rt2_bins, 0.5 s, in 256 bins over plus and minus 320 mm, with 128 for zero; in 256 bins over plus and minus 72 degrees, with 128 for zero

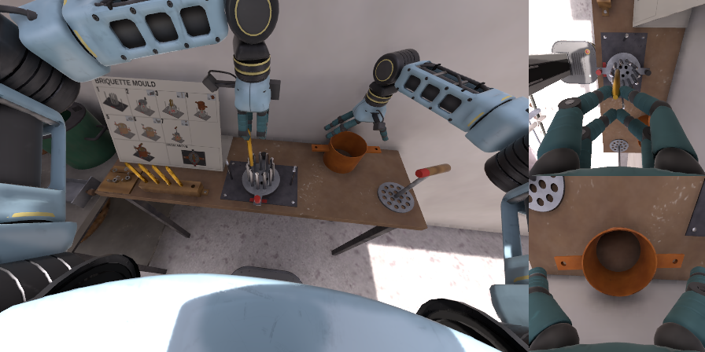R 594 -244 935, 1 0 -100, -7 100 0, 112, tips 19 -91 115, 19 94 113, -19 94 113, -19 -93 114. L 429 65 1074, -1 1 -100, 100 1 -1, 6, tips 18 10 131, 19 -13 131, -19 -6 130, -19 5 130. Base. Head 7 57. Camera 124 7 1368, 53 6 -84, 12 -99 0

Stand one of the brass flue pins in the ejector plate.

0 128 128 128 128 128 128 0 128 128 128 128 128 128 128 128 128 128 128 128 129 122 110 128 128 128 255 128 128 128 128 128 128 128 128 128 128 128 128 128 128 128 128 128
